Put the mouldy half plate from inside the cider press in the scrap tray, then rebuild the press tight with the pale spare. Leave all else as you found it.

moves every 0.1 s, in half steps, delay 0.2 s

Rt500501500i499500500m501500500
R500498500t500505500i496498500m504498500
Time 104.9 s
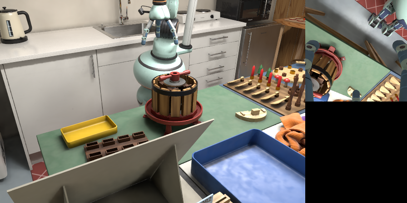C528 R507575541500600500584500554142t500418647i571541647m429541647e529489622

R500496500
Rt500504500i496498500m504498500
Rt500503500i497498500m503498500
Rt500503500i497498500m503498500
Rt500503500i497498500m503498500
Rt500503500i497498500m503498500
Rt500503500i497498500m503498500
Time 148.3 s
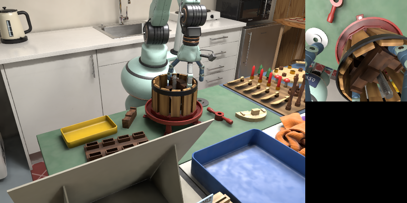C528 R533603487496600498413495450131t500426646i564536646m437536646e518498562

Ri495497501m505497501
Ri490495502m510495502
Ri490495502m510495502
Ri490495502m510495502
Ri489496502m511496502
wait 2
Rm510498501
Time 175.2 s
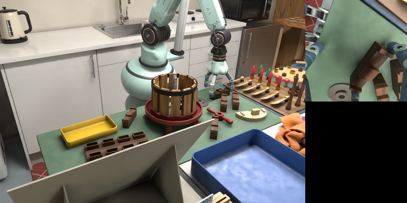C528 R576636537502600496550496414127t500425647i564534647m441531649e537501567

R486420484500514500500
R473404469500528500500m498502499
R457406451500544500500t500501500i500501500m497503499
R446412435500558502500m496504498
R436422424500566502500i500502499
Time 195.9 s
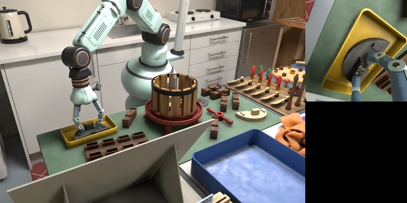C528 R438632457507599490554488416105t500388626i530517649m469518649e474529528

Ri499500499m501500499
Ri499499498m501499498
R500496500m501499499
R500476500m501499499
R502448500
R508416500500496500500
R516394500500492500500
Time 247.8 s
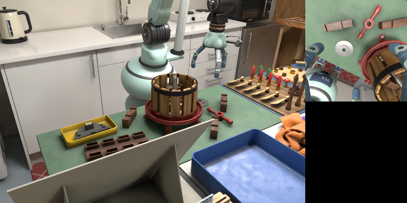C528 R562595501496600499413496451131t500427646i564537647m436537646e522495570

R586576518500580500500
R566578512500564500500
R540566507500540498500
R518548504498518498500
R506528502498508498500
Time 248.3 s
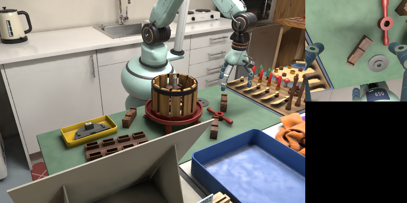C528 R584614506495600501402494521131t500427646i564537647m436537646e537505559

R500510500500502498500
hold
R500498500
R500502500t500495500i504503500m496502500
R500522500t500493501i507504500m493504500
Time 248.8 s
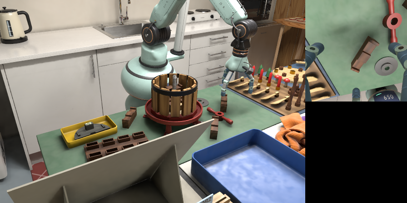C528 R586619506496600501404496526131t500427646i564537647m436537646e540507557

R500544500t500493500
R500560500t500496500
R500564500
R500552500
R500534500
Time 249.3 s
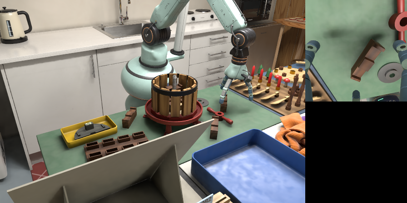C528 R586630506496600501404495526142t500419647i571541646m429541646e543510554

R500514500
R498504500
hold
hold
Ri500500499m501499500
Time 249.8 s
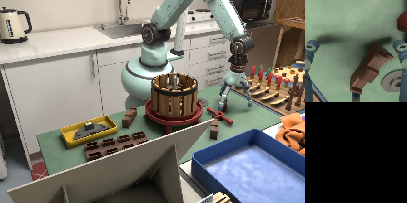C528 R586636506496600501404496526142t500418647i571541647m429541646e545514551

Ri492495503m509494503
Ri490494504m510494504
Ri490494503m510494503
Ri490494503m510494503
Ri490494502m510494502
Ri489495502m511495502
Rm511497502
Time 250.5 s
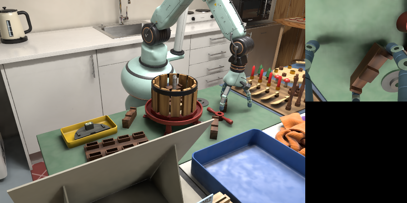C528 R586636506496600501404496526132t500418647i561535650m439534650e545514551

Ri490498502
hold
hold
R500476500
R500448500
R494418496500502500500
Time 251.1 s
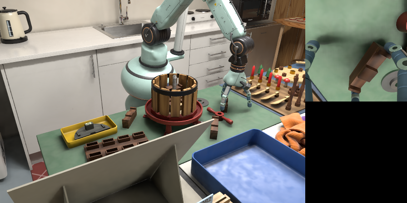C528 R586635506496600501404495526129t500418647i560532650m441532650e545514551

R486398490500504500500
R469390479500512500500
R451394469500520502500
R437402458500524502500
R427412452502528500500
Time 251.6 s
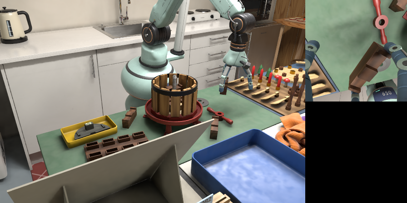C528 R581610503496600501405496532129t500418647i560532650m441532650e536505559

R419424448502532500500
R413432442500534502500
R408440440500536502500
R404450437500536502500
R400462435500538502500
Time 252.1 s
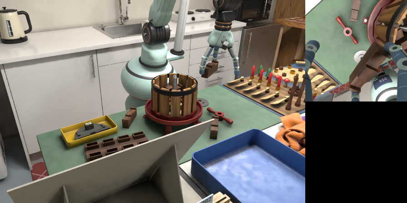C528 R559588489497600503419496558129t500418647i560532650m441532650e525500561

R398476433500538502500
R404500437500536502500
R415522446498534502500
R445538465498522502500
R474540485500510502500
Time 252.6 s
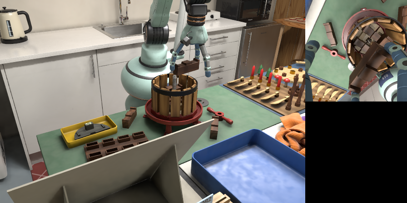C528 R532582472498600504444495583129t500418647i560532650m441532650e518502554

R494526496
R500508500498500500500
R500500500
hold
R500504500
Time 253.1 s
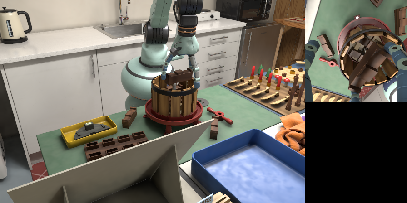C528 R527589468498600504450496587129t500418647i560532650m441532650e517505549

R502522502
R502544502
R502562500498500498500
R502572498
R502564496
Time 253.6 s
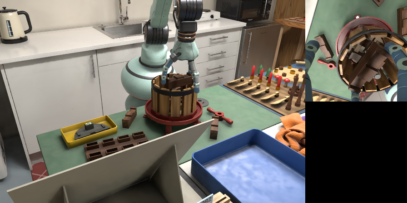C528 R527595468498600503450496587129t500418647i560532650m441532650e517505548

R504548496
R502526498
hold
hold
hold
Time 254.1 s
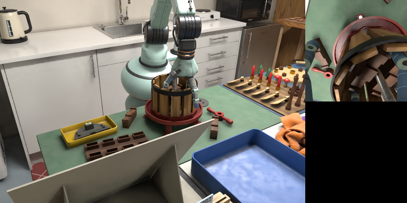C528 R527608467499600503450497587129t500418647i560532650m441532650e518509543

R500502500
R500506500
R500510500
R502510500
R502510500
R500510500
